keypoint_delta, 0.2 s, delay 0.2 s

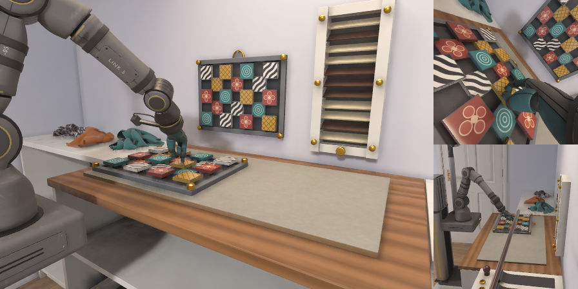R -113 220 775, -3 100 -6, 39 7 92, 0, tips 28 66 79, 24 90 102, 5 34 54. Base. Camera 270, 0 21 98, 100 1 0

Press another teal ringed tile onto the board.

R501483504498499492498500492t500500500i499503500m500500500 B500500500
